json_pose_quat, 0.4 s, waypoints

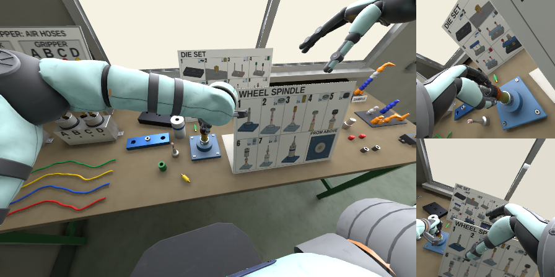R 378 -315 385, 12 46 -88, 97 -26 0, 81, tips 13 -10 103, 18 89 104, 3 90 105. L 469 -116 128, 0 0 -100, -99 -13 0, 28, tips 11 -19 104, 21 -59 105, 6 -59 105. Base. Head -15 44. Camera 146 -26 492, 59 -19 -79, -26 -96 4
{"right": {"position": [0.378, -0.315, 0.385], "rotation": [0.149, -0.769, -0.591, -0.192], "gripper": 0.081, "thumb": [0.013, -0.010, 0.103], "index": [0.018, 0.089, 0.104], "middle": [0.003, 0.090, 0.105]}, "left": {"position": [0.469, -0.116, 0.128], "rotation": [0.001, -0.751, 0.661, 0.001], "gripper": 0.028, "thumb": [0.011, -0.019, 0.104], "index": [0.021, -0.059, 0.105], "middle": [0.006, -0.059, 0.105]}, "base": [0.000, 0.000, 0.000], "head": [-0.268, 0.764]}

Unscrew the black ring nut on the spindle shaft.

{"right": {"position": [0.378, -0.313, 0.386], "rotation": [0.149, -0.769, -0.592, -0.192]}, "left": {"position": [0.470, -0.115, 0.128], "rotation": [-0.003, -0.457, 0.889, 0.001], "gripper": 0.035, "thumb": [0.011, -0.016, 0.104], "index": [0.021, -0.064, 0.106], "middle": [0.006, -0.063, 0.105]}, "base": [0.000, 0.000, -0.001], "head": [-0.251, 0.762]}
